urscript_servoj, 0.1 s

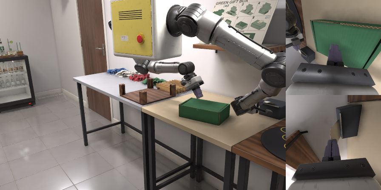R joints 32 59 -90 102 -59 -70 40, 462 -364 114, 99 -12 -7, -7 0 -100, 0. L joints 41 19 -85 112 44 -63 88, 311 -93 127, -1 -54 -84, 1 84 -54, 0. Torso joints 477. Base. Camera -805 -851 540, 64 71 -29, 73 -68 -4
servoj([0.5526, 1.0350, -1.5771, 1.7774, -1.0370, -1.2191, 0.7000]) # right
rq_move(254) # right
servoj([0.7225, 0.3308, -1.4841, 1.9583, 0.7741, -1.0938, 1.5301]) # left
rq_move(255) # left
set_torso([0.477])
set_base([0.000, 0.000, 0.0000])

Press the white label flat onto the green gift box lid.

servoj([0.5287, 1.0994, -1.6028, 1.9474, -1.0514, -1.2566, 0.6191]) # right
rq_move(255) # right
servoj([0.8283, 0.3105, -1.5010, 1.9062, 0.9543, -1.0919, 1.3731]) # left
rq_move(254) # left
set_base([0.000, 0.000, -0.0002])
